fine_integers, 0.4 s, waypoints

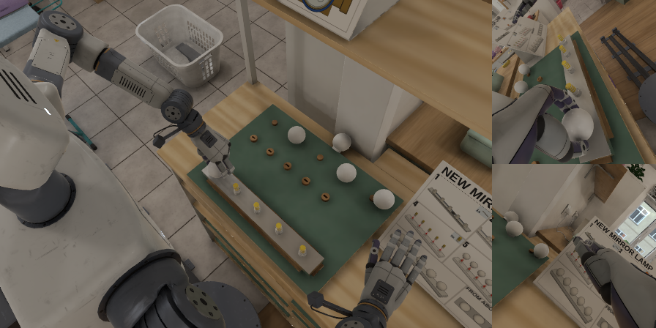R 443 -339 135, 46 10 -88, 86 19 47, 30, tips 55 104 75, 27 143 97, 4 153 102, -17 145 97, -40 123 85. L 371 175 80, 0 0 -100, -16 99 0, 46, tips 15 -16 125, 23 -77 125, 6 -76 125, -10 -42 56, -22 -41 52. Base. Camera 135 -373 1022, 27 45 -85, 74 -67 -12
44262,-33873,13467,17465,21680,5361,2961,5525,10365,7469,2671,14329,9710,397,15323,10203,-1737,14488,9732,-3966,12337,8469,37118,17549,8012,-2469,31290,6,4595,1512,-1572,12455,2331,-7744,12512,587,-7591,12502,-1036,-4203,5636,-2169,-4107,5157,0,0,0

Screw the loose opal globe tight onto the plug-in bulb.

44252,-33880,13450,17465,21681,5371,2965,5517,10389,7493,2680,14252,9788,393,15332,10193,-1725,14466,9752,-3972,12337,8466,36911,17484,7987,8201,30358,26,3102,1440,-3171,12158,2267,-7015,12418,599,-6957,12366,-1056,-4222,5591,-2170,-4207,5057,3,10,-2
